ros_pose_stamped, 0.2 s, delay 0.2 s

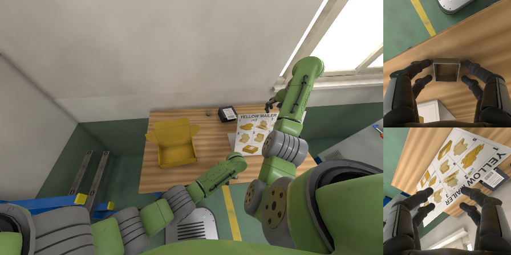R 517 -512 338, 9 -12 -99, 79 61 0, 52, tips 18 -34 146, 18 35 147, -18 34 146, -18 -35 146. L 339 -258 18, 14 -7 -99, 47 88 0, 62, tips 19 39 147, 18 -39 147, -18 -39 147, -18 39 147. Base. Head -7 53. Camera 107 -13 827, 60 -7 -80, -12 -99 0
right_pose: {position: {x: 0.5170, y: -0.5123, z: 0.3378}, orientation: {x: 0.441, y: 0.894, z: -0.036, w: 0.069}}
right_gripper: {position: 0.0525}
right_thumb: {thumb_x: 0.0184, thumb_y: -0.0339, thumb_z: 0.1463}
right_index: {index_x: 0.0184, index_y: 0.0345, index_z: 0.1465}
right_middle: {middle_x: -0.0184, middle_y: 0.0342, middle_z: 0.1465}
right_ring: {ring_x: -0.0184, ring_y: -0.0345, ring_z: 0.1465}
left_pose: {position: {x: 0.3394, y: -0.2581, z: 0.0184}, orientation: {x: 0.244, y: 0.967, z: -0.017, w: 0.077}}
left_gripper: {position: 0.0623}
left_thumb: {thumb_x: 0.0187, thumb_y: 0.0393, thumb_z: 0.1467}
left_index: {index_x: 0.0184, index_y: -0.0390, index_z: 0.1466}
left_middle: {middle_x: -0.0184, middle_y: -0.0394, middle_z: 0.1468}
left_ring: {ring_x: -0.0184, ring_y: 0.0391, ring_z: 0.1469}
base: {forward: 0.0000, left: 0.0000, turn_left: 0.000}
head: {pan: -0.124, tilt: 0.921}

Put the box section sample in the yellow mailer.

right_pose: {position: {x: 0.5171, y: -0.5122, z: 0.3378}, orientation: {x: 0.441, y: 0.894, z: -0.035, w: 0.069}}
right_gripper: {position: 0.0530}
right_thumb: {thumb_x: 0.0184, thumb_y: -0.0336, thumb_z: 0.1463}
right_index: {index_x: 0.0184, index_y: 0.0349, index_z: 0.1465}
right_middle: {middle_x: -0.0184, middle_y: 0.0345, middle_z: 0.1465}
right_ring: {ring_x: -0.0184, ring_y: -0.0341, ring_z: 0.1466}
left_pose: {position: {x: 0.3393, y: -0.2577, z: 0.0178}, orientation: {x: 0.244, y: 0.966, z: -0.017, w: 0.077}}
left_gripper: {position: 0.0476}
left_thumb: {thumb_x: 0.0187, thumb_y: 0.0297, thumb_z: 0.1467}
left_index: {index_x: 0.0184, index_y: -0.0297, index_z: 0.1466}
left_middle: {middle_x: -0.0184, middle_y: -0.0299, middle_z: 0.1468}
left_ring: {ring_x: -0.0184, ring_y: 0.0295, ring_z: 0.1469}
base: {forward: -0.0001, left: 0.0002, turn_left: 0.000}
head: {pan: -0.123, tilt: 0.921}
